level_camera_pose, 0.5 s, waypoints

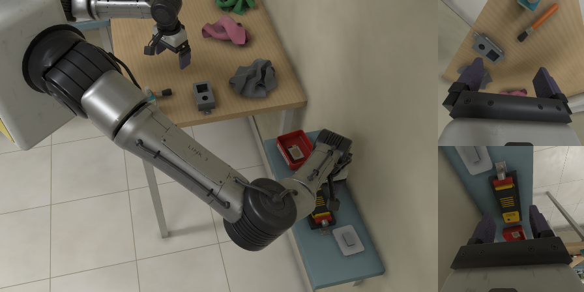R 243 1008 631, 0 100 0, -98 0 -21, 64. L -157 946 1078, 0 100 0, -75 0 66, 94. Base. Camera 1133, -1 79 61, 100 2 0
R561752408500600500402500479064 L461736520500600500425500566094 B500500500

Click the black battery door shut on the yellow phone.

R559745406500600500402500479064
